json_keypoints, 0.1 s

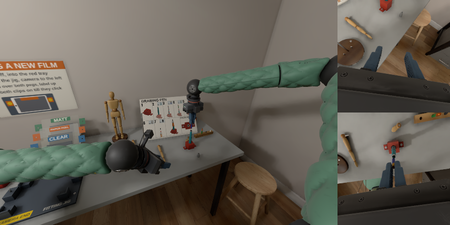R 684 -450 194, 0 0 -100, 0 -100 0, 6. L 504 -182 157, 28 -69 -67, -93 -37 0, 51. Camera 145 -43 555, 82 -39 -41, -42 -91 0
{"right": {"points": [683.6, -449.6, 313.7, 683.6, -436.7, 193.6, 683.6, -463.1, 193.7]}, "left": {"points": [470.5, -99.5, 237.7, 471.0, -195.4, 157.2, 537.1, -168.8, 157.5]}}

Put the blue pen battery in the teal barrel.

{"right": {"points": [683.6, -450.2, 305.8, 683.8, -440.4, 185.8, 683.8, -460.5, 185.8]}, "left": {"points": [470.7, -99.7, 237.5, 471.2, -195.6, 157.1, 537.2, -169.0, 157.3]}}
